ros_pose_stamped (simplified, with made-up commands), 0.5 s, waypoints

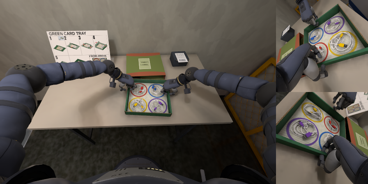R 558 -202 823, -2 -10 -99, 25 96 -10, 2, tips 17 34 106, 19 56 108, 7 45 63, -10 43 56, -22 42 51. L 569 67 856, -2 8 -100, -17 98 9, 14, tips 17 -27 106, 17 -67 108, 6 -43 74, -10 -41 66, -22 -40 60. Base. Head 0 54. Camera 122 0 1460, 58 0 -81, 0 -100 0
right_pose: {position: {x: 0.5577, y: -0.2021, z: 0.8226}, orientation: {x: -0.125, y: -0.991, z: 0.051, w: 0.006}}
right_gripper: {position: 0.0017}
right_thumb: {thumb_x: 0.0169, thumb_y: 0.0340, thumb_z: 0.1061}
right_index: {index_x: 0.0185, index_y: 0.0562, index_z: 0.1078}
right_middle: {middle_x: 0.0067, middle_y: 0.0453, middle_z: 0.0627}
right_ring: {ring_x: -0.0100, ring_y: 0.0431, ring_z: 0.0558}
right_little: {little_x: -0.0220, little_y: 0.0418, little_z: 0.0506}
left_pose: {position: {x: 0.5686, y: 0.0670, z: 0.8561}, orientation: {x: 0.085, y: -0.995, z: -0.043, w: 0.005}}
left_gripper: {position: 0.0136}
left_thumb: {thumb_x: 0.0173, thumb_y: -0.0266, thumb_z: 0.1062}
left_index: {index_x: 0.0172, index_y: -0.0669, index_z: 0.1077}
left_middle: {middle_x: 0.0065, middle_y: -0.0434, middle_z: 0.0740}
left_ring: {ring_x: -0.0096, ring_y: -0.0405, ring_z: 0.0660}
left_little: {little_x: -0.0218, little_y: -0.0396, little_z: 0.0596}
base: {forward: 0.0000, left: 0.0000, turn_left: 0.000}
head: {pan: 0.000, tilt: 0.948}

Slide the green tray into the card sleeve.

right_pose: {position: {x: 0.5579, y: -0.2023, z: 0.8216}, orientation: {x: -0.125, y: -0.991, z: 0.052, w: 0.007}}
right_gripper: {position: 0.0000}
right_thumb: {thumb_x: 0.0170, thumb_y: 0.0387, thumb_z: 0.1035}
right_index: {index_x: 0.0198, index_y: 0.0491, index_z: 0.1039}
right_middle: {middle_x: 0.0067, middle_y: 0.0445, middle_z: 0.0634}
right_ring: {ring_x: -0.0101, ring_y: 0.0433, ring_z: 0.0557}
right_little: {little_x: -0.0216, little_y: 0.0418, little_z: 0.0505}
left_pose: {position: {x: 0.5717, y: 0.0680, z: 0.8202}, orientation: {x: 0.086, y: -0.995, z: -0.044, w: 0.005}}
left_gripper: {position: 0.0143}
left_thumb: {thumb_x: 0.0172, thumb_y: -0.0264, thumb_z: 0.1062}
left_index: {index_x: 0.0171, index_y: -0.0667, index_z: 0.1077}
left_middle: {middle_x: 0.0065, middle_y: -0.0434, middle_z: 0.0741}
left_ring: {ring_x: -0.0096, ring_y: -0.0405, ring_z: 0.0661}
left_little: {little_x: -0.0217, little_y: -0.0396, little_z: 0.0597}
